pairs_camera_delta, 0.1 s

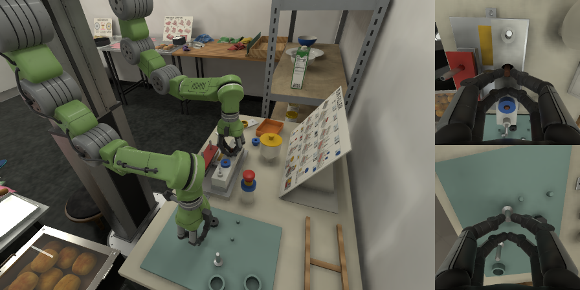R -57 252 613, 5 78 62, 48 -56 67, 7, tips 18 -10 146, 18 13 146, -18 5 143, -18 -7 144. L 51 24 833, 5 78 62, 93 19 -31, 7, tips 18 11 146, 18 -12 146, -18 -4 144, -18 7 144. Camera 633, -5 -78 -62

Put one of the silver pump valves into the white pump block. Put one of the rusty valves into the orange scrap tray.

R: position x=+0 y=-1 z=-1 grip=-7 thumb thumb_x=+0 thumb_y=+5 thumb_z=-2 index index_x=+0 index_y=-7 index_z=-3 middle middle_x=+0 middle_y=+0 middle_z=+1 ring ring_x=+0 ring_y=+0 ring_z=+1 | L: position x=+0 y=-1 z=-1 grip=-7 thumb thumb_x=+0 thumb_y=-10 thumb_z=-5 index index_x=+0 index_y=+15 index_z=-7 middle middle_x=+0 middle_y=+10 middle_z=-5 ring ring_x=+0 ring_y=-10 ring_z=-5
